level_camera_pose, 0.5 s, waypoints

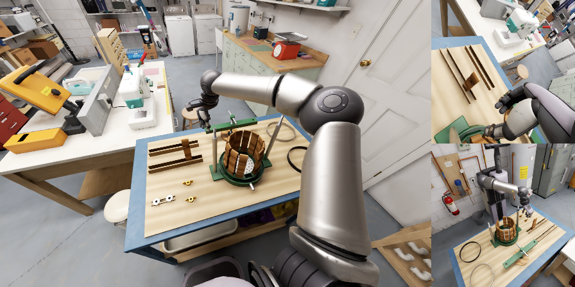R -44 388 451, 11 96 -25, -44 28 85, 28, tips 10 7 105, 18 48 105, 3 48 105, -8 34 56. Base. Head -16 47. Camera 1500, 0 73 68, 100 0 0
R489597363511596475456528585028t500500500i500500500m500500500r500500500 B500500500 E500500

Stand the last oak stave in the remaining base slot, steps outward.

R465613366507597476473525593028r500501500
